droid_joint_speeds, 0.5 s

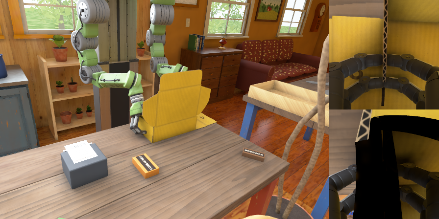R joints -16 -31 30 103 146 86 83, 456 -128 13, 53 0 -85, 2 100 1, 7, tips 19 -13 130, 18 10 130, -18 10 130, -18 -14 130. L joints -16 -33 52 84 27 -101 136, 452 113 11, 33 -1 -94, -2 -100 0, 0, tips 19 6 130, 18 -8 130, -18 -5 129, -18 5 130. Torso joints 697. Base. Camera 1185 -612 538, -71 57 -41, 60 80 7

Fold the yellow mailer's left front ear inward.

[0.00, 0.00, 0.02, 0.02, -0.01, 0.04, -0.03, 1.00, 0.000, 0.039, -0.028, 0.000, -0.052, -0.045, 0.000, -0.052, -0.046, 0.000, 0.059, -0.044, 0.00, -0.04, 0.03, 0.04, 0.01, -0.02, -0.02, 0.93, 0.000, 0.020, 0.004, 0.000, -0.023, 0.003, 0.000, -0.023, 0.005, 0.000, 0.024, 0.005, 0.001, 0.000, 0.000, 0.000]
